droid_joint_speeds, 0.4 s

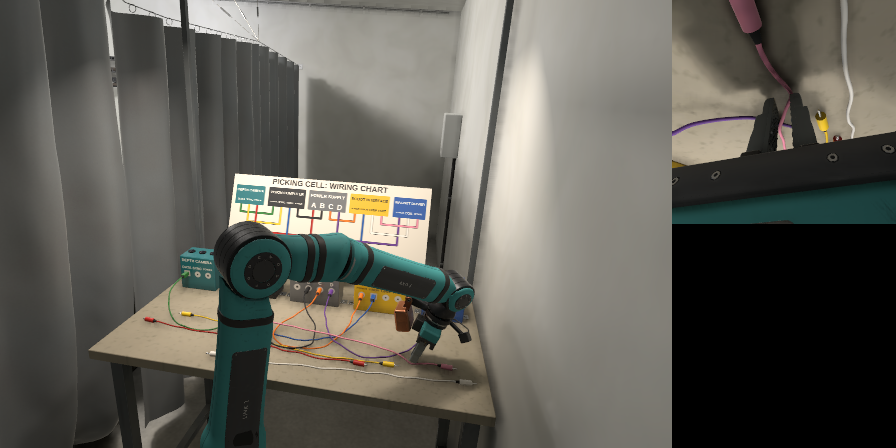R joints 61 1 113 15 80 -136, 368 -429 25, 11 32 -94, -95 32 0, 15. Base. Camera -642 -194 721, 95 -1 -31, 0 -100 3

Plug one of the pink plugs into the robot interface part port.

[-0.01, -0.02, -0.03, 0.00, 0.05, 0.02, 0.85, 0.000, 0.000, 0.000]
